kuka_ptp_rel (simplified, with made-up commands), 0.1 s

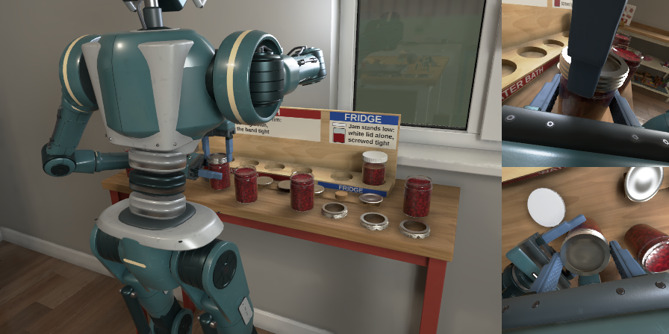R joints 88 0 -104 96 -93 76 -85, 346 81 111, -2 0 -100, 1 -100 0, 72. L joints -6 40 -29 107 117 -40 86, 348 74 61, 27 -95 -17, -96 -28 -1, 68. Torso joints 473. Base. Camera -656 -590 531, 82 45 -36, 47 -88 -5

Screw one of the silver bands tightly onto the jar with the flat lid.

R: PTP_REL {A1 -0.28, A2 0.05, A3 0.21, A4 -0.05, A5 -0.25, A6 0.19, A7 12.05}
R: GRIP(61.3)
L: PTP_REL {A1 -0.96, A2 -0.13, A3 0.24, A4 0.70, A5 -0.39, A6 1.75, A7 0.20}
L: GRIP(57.4)
